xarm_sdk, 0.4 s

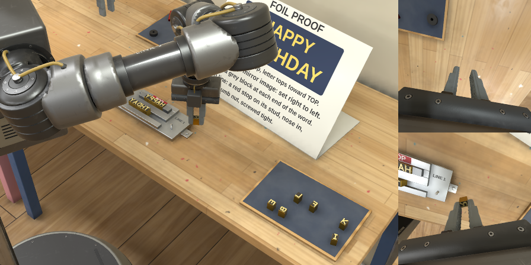R 448 -128 81, 0 0 -100, 83 -56 0, 15. L 403 360 119, 0 0 -100, -91 -41 0, 23. Base. Camera -10 -1035 1055, 32 63 -71, 89 -45 1
right.set_servo_cartesian([447.9, -128.5, 80.8, 179.7, 0.0, 56.2])
right.set_gripper_position(115)
left.set_servo_cartesian([403.1, 360.5, 119.1, 179.8, 0.0, -66.1])
left.set_gripper_position(177)
base.move(0.0, 0.0, 0.0)

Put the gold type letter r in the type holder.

right.set_servo_cartesian([395.9, -37.9, 68.6, 180.1, 0.0, 100.8])
right.set_gripper_position(0)
left.set_servo_cartesian([402.8, 360.8, 118.8, 179.8, 0.0, -66.1])
